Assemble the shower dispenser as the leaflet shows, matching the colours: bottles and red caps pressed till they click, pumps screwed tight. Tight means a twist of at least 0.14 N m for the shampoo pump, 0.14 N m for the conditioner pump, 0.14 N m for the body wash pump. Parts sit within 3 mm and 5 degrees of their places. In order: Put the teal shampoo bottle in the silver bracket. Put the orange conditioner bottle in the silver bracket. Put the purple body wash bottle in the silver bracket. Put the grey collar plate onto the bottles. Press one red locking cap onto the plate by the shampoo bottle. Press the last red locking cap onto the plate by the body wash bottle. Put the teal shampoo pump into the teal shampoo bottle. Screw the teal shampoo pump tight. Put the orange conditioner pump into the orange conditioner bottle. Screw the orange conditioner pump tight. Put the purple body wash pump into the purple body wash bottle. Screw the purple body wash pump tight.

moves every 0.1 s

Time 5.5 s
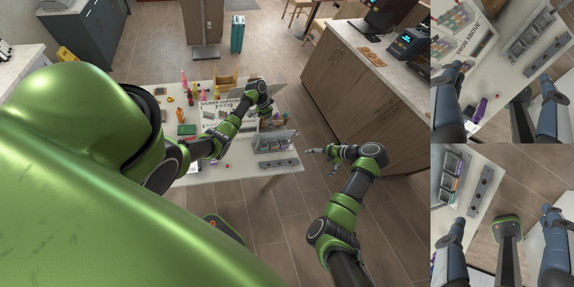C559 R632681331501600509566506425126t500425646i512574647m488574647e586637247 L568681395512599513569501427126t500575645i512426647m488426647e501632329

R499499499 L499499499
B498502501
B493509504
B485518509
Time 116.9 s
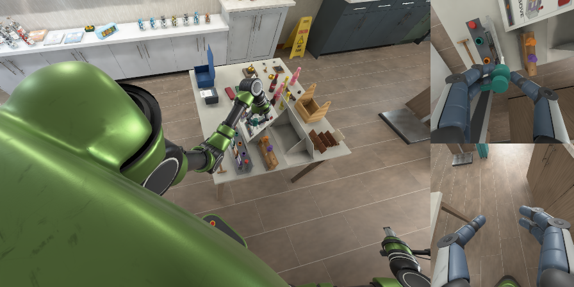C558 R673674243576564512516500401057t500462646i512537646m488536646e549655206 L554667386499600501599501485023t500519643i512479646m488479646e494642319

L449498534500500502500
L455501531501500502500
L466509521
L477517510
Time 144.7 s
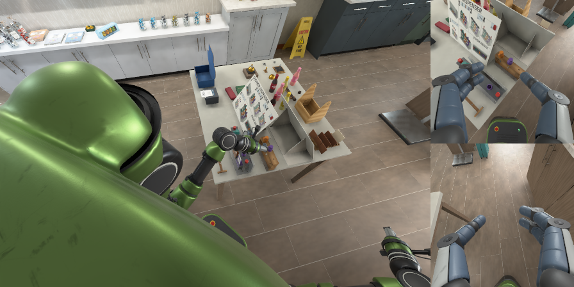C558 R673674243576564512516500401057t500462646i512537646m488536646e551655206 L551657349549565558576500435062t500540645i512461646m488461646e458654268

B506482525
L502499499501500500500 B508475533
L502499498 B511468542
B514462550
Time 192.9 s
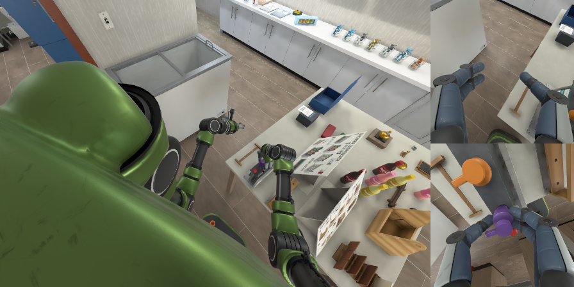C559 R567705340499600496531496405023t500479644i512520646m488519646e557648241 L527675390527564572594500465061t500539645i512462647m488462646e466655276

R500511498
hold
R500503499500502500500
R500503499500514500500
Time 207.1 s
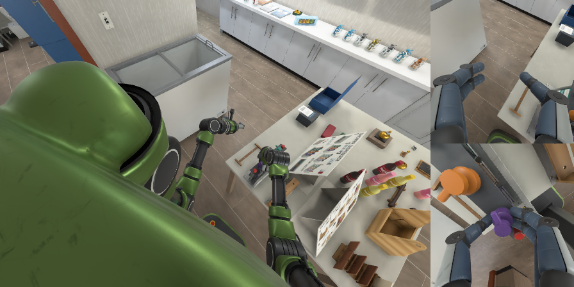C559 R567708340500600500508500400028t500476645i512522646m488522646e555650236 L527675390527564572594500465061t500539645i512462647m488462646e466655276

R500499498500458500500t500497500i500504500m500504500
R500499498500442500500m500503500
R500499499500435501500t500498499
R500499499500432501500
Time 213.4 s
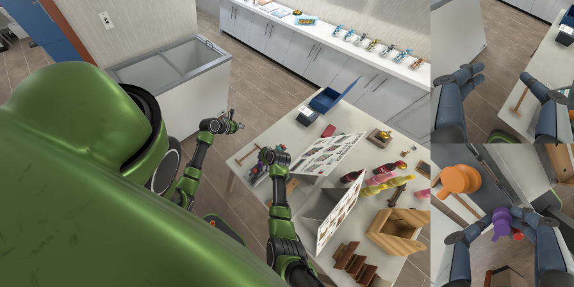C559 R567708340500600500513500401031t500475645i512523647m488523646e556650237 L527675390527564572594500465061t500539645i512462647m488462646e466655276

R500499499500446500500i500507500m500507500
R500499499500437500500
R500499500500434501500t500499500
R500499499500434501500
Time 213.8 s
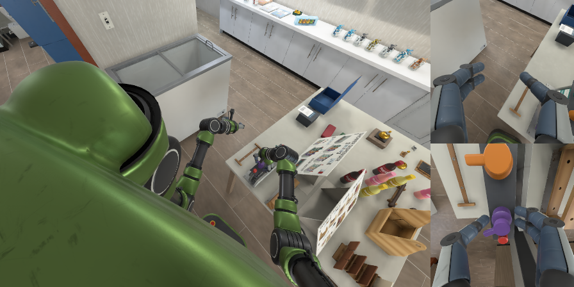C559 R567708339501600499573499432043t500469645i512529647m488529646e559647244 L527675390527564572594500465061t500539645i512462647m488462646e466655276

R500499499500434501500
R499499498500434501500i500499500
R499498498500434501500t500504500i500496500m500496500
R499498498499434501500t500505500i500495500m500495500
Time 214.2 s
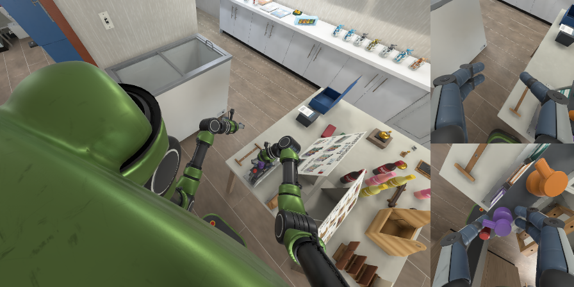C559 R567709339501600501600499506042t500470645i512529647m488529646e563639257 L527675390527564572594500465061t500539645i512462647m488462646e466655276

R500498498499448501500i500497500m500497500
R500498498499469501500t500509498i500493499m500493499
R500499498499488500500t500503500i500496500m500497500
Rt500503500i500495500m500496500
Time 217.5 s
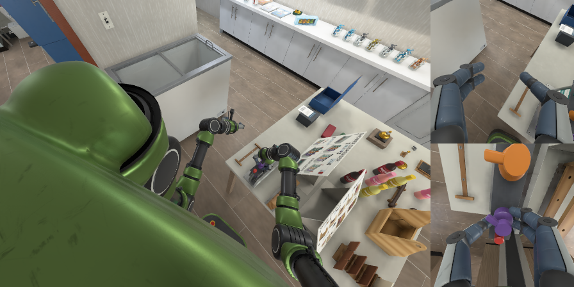C559 R567709339500600500577500437023t500479644i512519646m488519646e560646245 L527675390527564572594500465061t500539645i512462647m488462646e466655276

R500498498500514500500
Ri500485495
hold
hold
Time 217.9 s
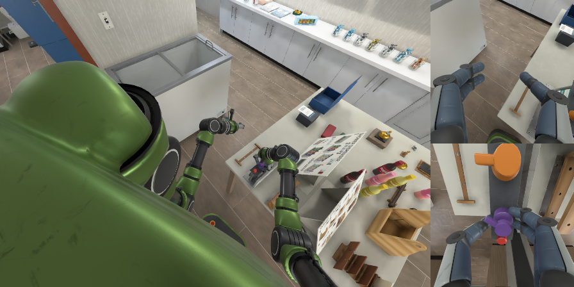C559 R567708339500600500573500431022t500479644i512519646m488519646e559647243 L527675390527564572594500465061t500539645i512462647m488462646e466655276

R500498498501489500500
R500498497500478500500
R500498498500470501500
R500498498500466501500t500519493i500485494m500486495
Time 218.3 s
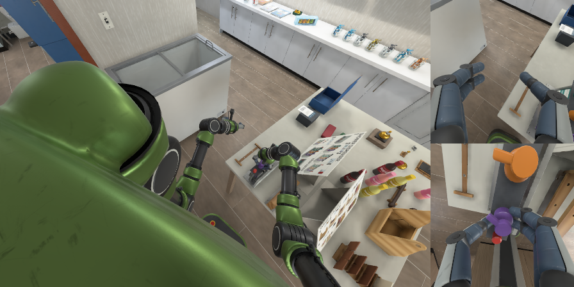C559 R567708339500600500587500452023t500479644i512519646m488519646e561645246 L527675390527564572594500465061t500539645i512462647m488462646e466655276

R500498498500456501500
R500499497500447500500
R500499497500440500500
R500499497500438501500
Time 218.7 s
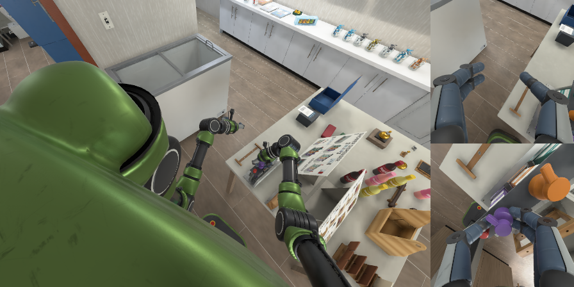C559 R567709339501600501599499513023t500479644i512519646m488519646e563639257 L527675390527564572594500465061t500539645i512462647m488462646e466655276

R500499498499438501500
R500498498499441501500
R500498497499459500500
R500498497500479500500
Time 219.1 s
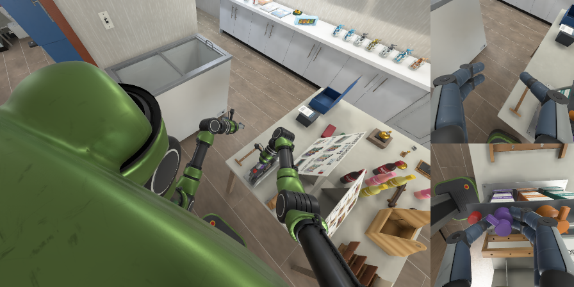C559 R567708339500600500573500569023t500479644i512519646m488519646e564630268 L527675390527564572594500465061t500539645i512462647m488462646e466655276

hold
R500499498
hold
hold
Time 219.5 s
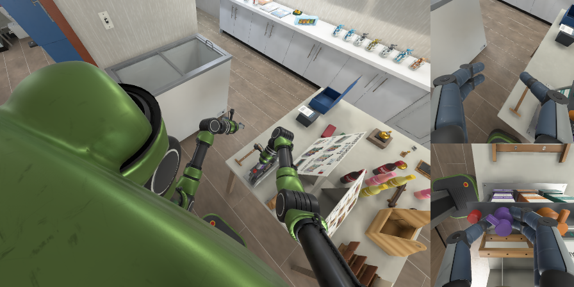C559 R567708339500600500571500570023t500480644i512520646m488519646e563629269 L527675390527564572594500465061t500539645i512462647m488462646e466655276

Rt500513495i500489496m500490497
Rt500505499i500496499m500496499
Rt500499500i500501500m500501500
R500499498500503500500t500498500i500502500m500502500
R500499498500521500500t500497500i500503500m500503500
R500499499500541500500t500496500i500504500m500504500
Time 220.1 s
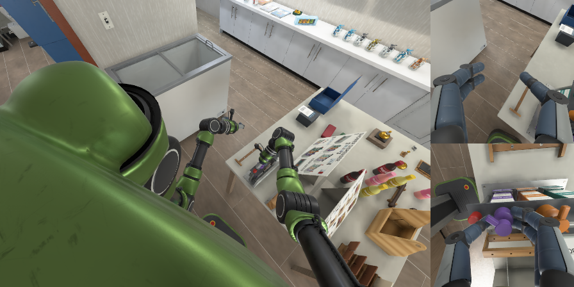C559 R567708339501600500580499560029t500477644i512523646m488522646e563630268 L527675390527564572594500465061t500539645i512462647m488462646e466655276

R500499499500555500500t500492500i500508500m500508500
R500499498500560501500
R500499498501562501500t500495500
R500499498501562500500t500498501
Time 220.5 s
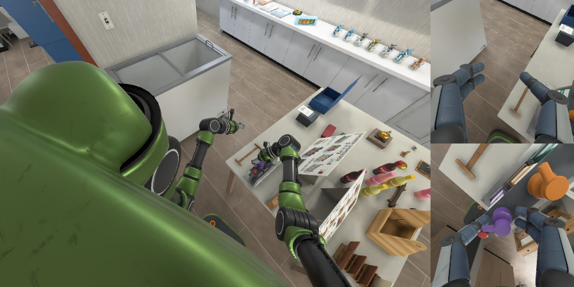C559 R567708339500600500600499492043t500469645i512530646m488529646e563639257 L527675390527564572594500465061t500539645i512462647m488462646e466655276

R499499499501562500500m500501501
R499499499501562500500t500503501i500497501m500497501
R499499499501562500500t500503500i500497500m500497500
R500500499501562500500t500512497i500490498m500490498
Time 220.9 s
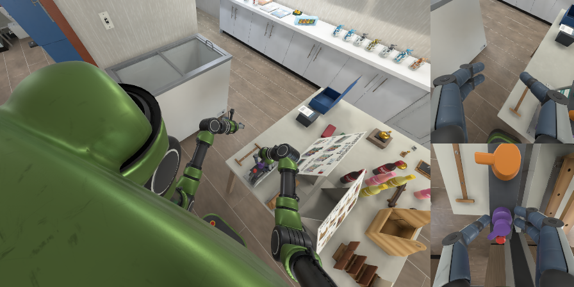C559 R567708339500600499567499426039t500471645i512528647m488527647e560647244 L527675390527564572594500465061t500539645i512462647m488462646e466655276

R500500499501562500500t500502500i500498500m500498500
R500499499501558500500t500510497i500492498m500492498
R500499500501541499500t500518494i500487496m500487496
R500499500501521499500t500529487i500478492m500478492
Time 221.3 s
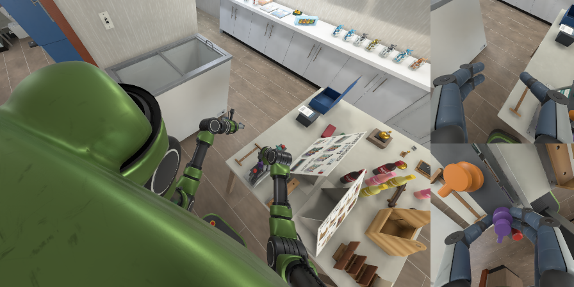C559 R567708340500600500512500401024t500479644i512520645m488519645e556650237 L527675390527564572594500465061t500539645i512462647m488462646e467655276

Rt500529486i500480492m500480492
R500499498500498500500t500528486i500478492m500479492
R500498497500478500500t500527487
R500498497500457500500i500479493m500480493
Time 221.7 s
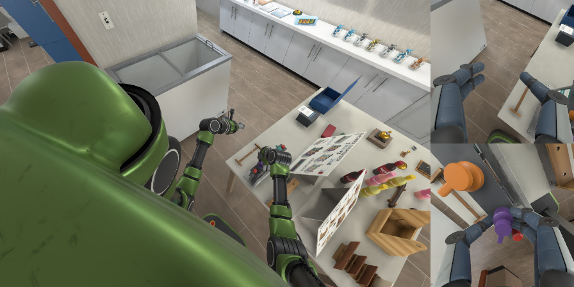C559 R567708340500600499522499402022t500480643i512519645m488518644e556650237 L527675390527564572594500465061t500539645i512462647m488462646e466655276

R500499497501441500500t500526488i500480493m500481493
R500499497501434501500i500481493m500482493
R500499498501431501500t500525489m500483494
R500499498500430502500t500524489i500482493
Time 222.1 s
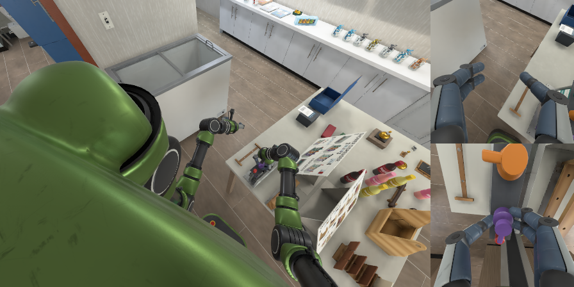C559 R567708339502600500584498446022t500480643i512519645m488518645e560646244 L527675390527564572594500465061t500539645i512462647m488462646e467655276

R500499498500431502500t500523490i500482494m500484494
R500499498500431502500
R500499498500431502500i500483494
R500499498499433501500t500518493i500486496m500487496
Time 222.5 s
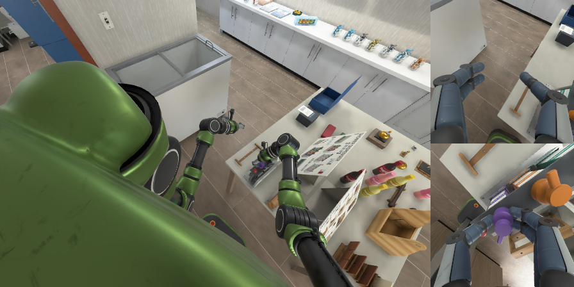C559 R567708340501600501597498525022t500479643i512519645m488518645e564638259 L527675390527564572594500465061t500539645i512462647m488462646e467655276

R500499498499452502500t500507498i500495499m500495499
Rt500499500i500501500m500501500
R500499498499491501500t500498500i500502500m500502500
R499499498499499500500t500501500i500500499m500500499
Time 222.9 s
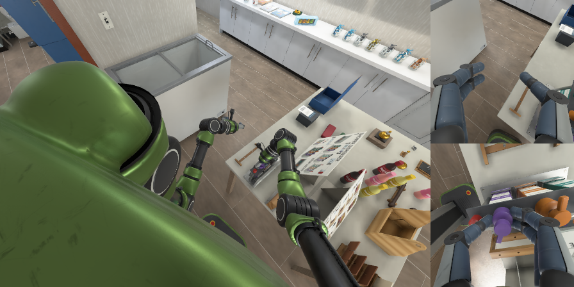C559 R567708339500600500584500554027t500477644i512521645m488520645e564632266 L527675390527564572594500465061t500539645i512462647m488462646e466655276

R499499498500519500500t500500499i500501500m500501500
R499499499500542500500t500499500i500501500m500502500
R500500498500559500500
R500499498500566501500i500501500
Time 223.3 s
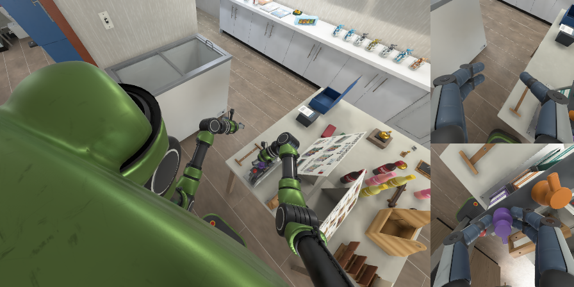C559 R567708339501600499600499507029t500476644i512522645m488522645e564637260 L527675390527564572594500465061t500539645i512462647m488462646e466655276

R500499498501567501500
R499499499501568501500
R499499499501568500500
R499499499501568500500t500498501i500503501m500503501
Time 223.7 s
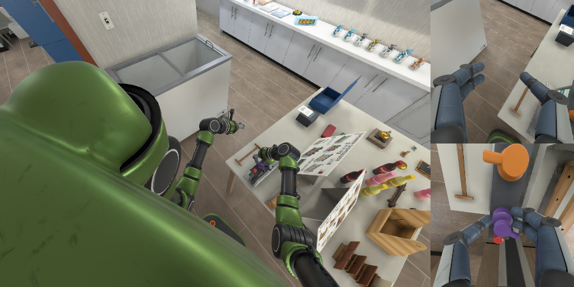C559 R567708340500600499573499431030t500475644i512522645m488522645e560646246 L527675390527564572594500465061t500539645i512462647m488462646e466655276

R500499499501566499500t500501501i500500501m500501501
R500499499501564499500t500505499i500497500m500497500
R500499500502547499500t500516495i500488497m500488497
R500499500502526499500t500526489i500480493m500480493
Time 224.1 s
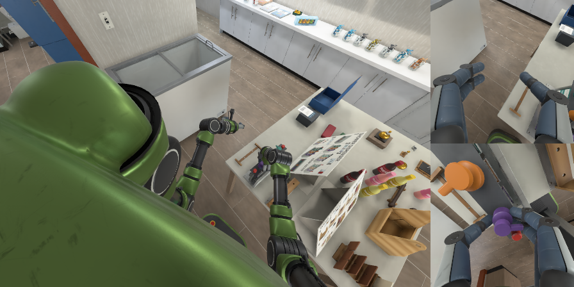C559 R567708340500600500513500401025t500478644i512521645m488520645e556650237 L527675390527564572594500465061t500539645i512462647m488462646e467655276

Rt500529486i500477491m500478492
R500499498500501500500t500527487i500479491m500480492
R500499498500482500500i500478492
R500499498500461500500t500525489i500479492m500481493
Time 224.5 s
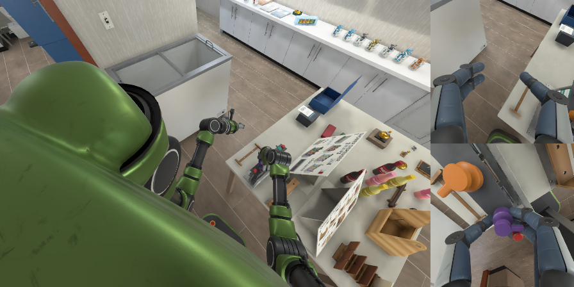C559 R567708340500600499519499402023t500479643i512520645m488518645e556650237 L527675390527564572594500465061t500539645i512462647m488462646e467655276

R500499498500443500500i500480493m500482494
R500499498500435501500t500524490m500483494
R500498498501432501500t500523490i500481493
R500498498501431502500
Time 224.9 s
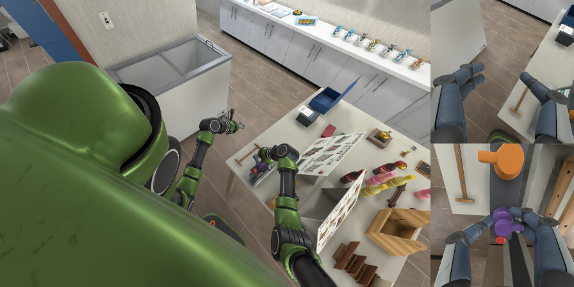C559 R567708339502600500581498442023t500479643i512520645m488518645e560646244 L527675390527564572594500465061t500539645i512462647m488462646e467655276

R500498498500430502500t500522491m500484494
R500498498500430502500i500482493
R500498498500431501500
R500498498500432501500
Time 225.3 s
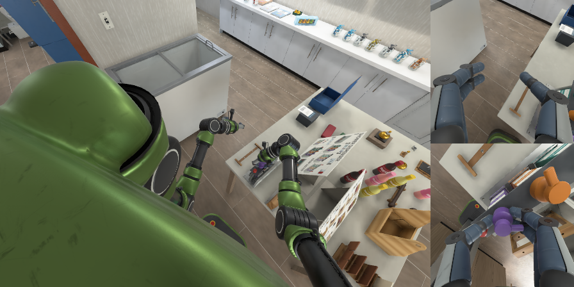C559 R567708339502600501598498521023t500479644i512520645m488518645e564638258 L527675390527564572594500465061t500539645i512462647m488462646e466655276

R500498498499447502500
hold
R499498498499488501500
hold
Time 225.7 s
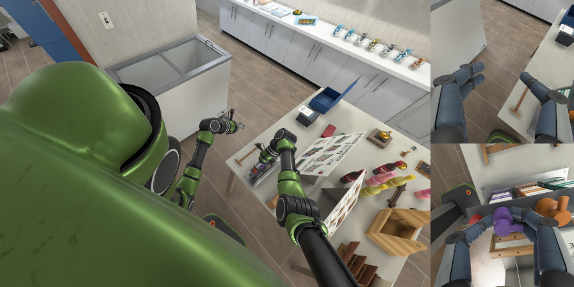C559 R567708339500600500584500554023t500479644i512520645m488518645e564632266 L527675390527564572594500465061t500539645i512462647m488462646e466655276

hold
Rt500519492i500484494m500486495
Rt500509497i500493498m500494498
Rt500499500i500500501m500501500
R499499498500504501500i500501500
R500499499500523500500t500498500i500501500m500501500
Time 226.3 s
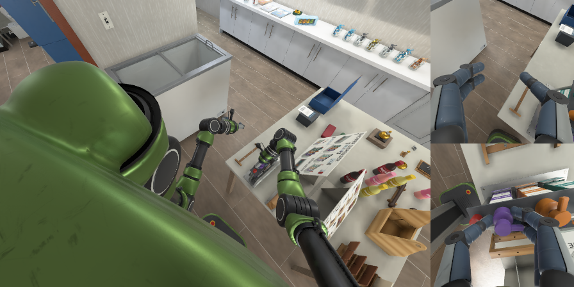C559 R567708339500600500584500554027t500477644i512522646m488521645e564632266 L527675390527564572594500465061t500539645i512462647m488462646e466655276

R500500499500545500500t500498500i500501499m500501500
R500500499500560500500
R500499498500566501500
R500499498501567501500t500501500
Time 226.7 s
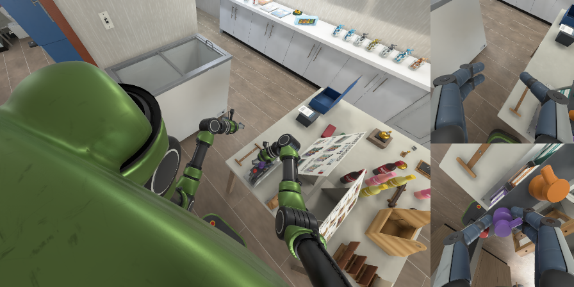C559 R567708339501600499600499495030t500475644i512523645m488522645e563640256 L527675390527564572594500465061t500539645i512462647m488462646e466655276

R500499499501568500500
R500499499501568500500
R500499499501568500500t500498501i500502501m500502501
R500499499501567499500m500503501
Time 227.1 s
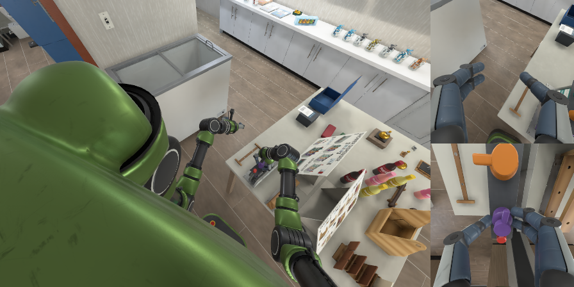C559 R567708339500600499564499423030t500475644i512523645m488522646e559647242 L527675390527564572594500465061t500539645i512462647m488462646e466655276

R500500499501563499500t500497501i500499501m500499501
R500499500502545499500i500497501m500497501
R500499500502524500500i500496500m500496500
Rt500504499i500498499m500498499
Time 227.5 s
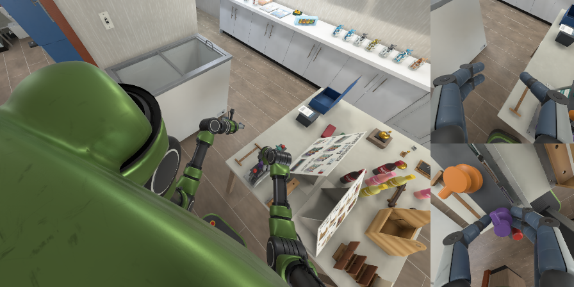C559 R568708340500600500510500401031t500473645i512522647m488521647e556650237 L527675390527564572594500465061t500539645i512462647m488462646e466655276

R500499499500499500500t500515496i500491497m500491497
R499499499500480500500t500526490i500483493m500483493
R499499498500459500500t500528487i500479492m500478491
R499499498500442500500t500524489i500481493m500480492
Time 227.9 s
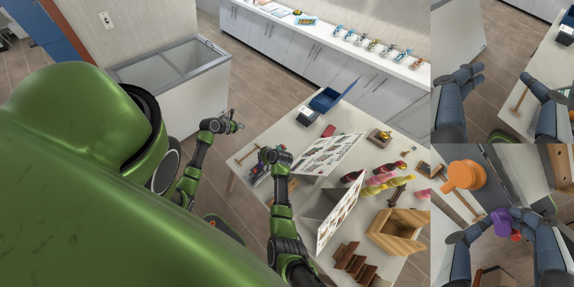C559 R567708340500600499529500404023t500479644i512519645m488519646e556649238 L527675390527564572594500465061t500539645i512462647m488462646e466655276

R499498498500435500500t500523491
R500498498501432501500t500522491i500483494m500482493
R500498498501432501500t500521492i500484494m500483494
R500498498500432501500t500520492
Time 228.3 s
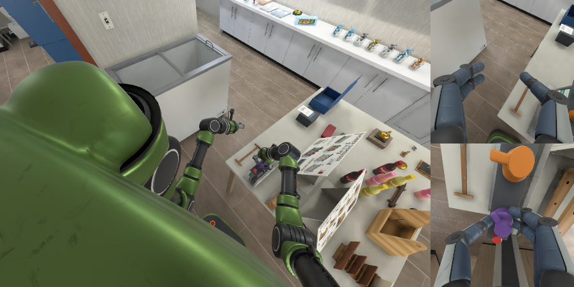C559 R567708339501600500589499454023t500479644i512519645m488518646e561645247 L527675390527564572594500465061t500539645i512462647m488462646e466655276

R500498498500432501500m500484494
R500498497499432501500t500519493i500485495
R500498497499433501500t500516494i500487496m500486495
R499498497499451501500t500507498i500495498m500494498
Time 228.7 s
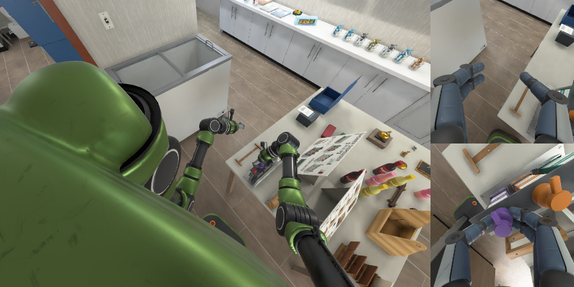C559 R567708339501600501594499533023t500479644i512519645m488519646e564635262 L527675390527564572594500465061t500539645i512462647m488462646e466655276

R499498497499473501500t500499500i500501500m500501500
Rt500498500i500502500m500502500
R500498498500499500500t500497500i500502500m500502500
R500499498500518500500t500496500i500503500m500503500
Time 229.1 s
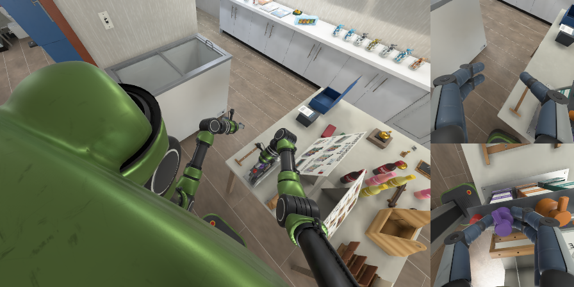C559 R567708339500600500584500555028t500477644i512522646m488522646e564632266 L527675390527564572594500465061t500539645i512462647m488462646e466655276

R500499499500541499500t500494501i500507500m500508500
R500500499500559500500i500509500m500508500
R500499499500566500500t500496501i500507500
R500499499500567501500t500497501i500503501
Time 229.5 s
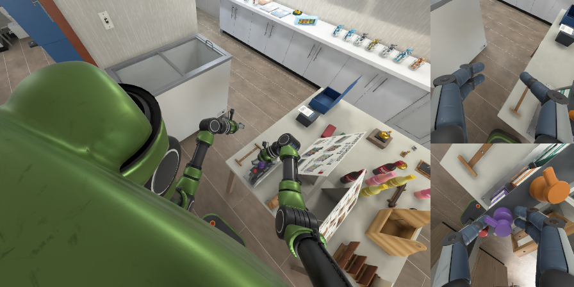C559 R567708339501600500600499499041t500471645i512530646m488529646e563639256 L527675390527564572594500465061t500539645i512462647m488462646e466655276

R500499499501568500500
R500499499501568500500
R499499499501568500500t500502500i500498500m500498500
R499499499501567500500t500505500i500495500m500496501
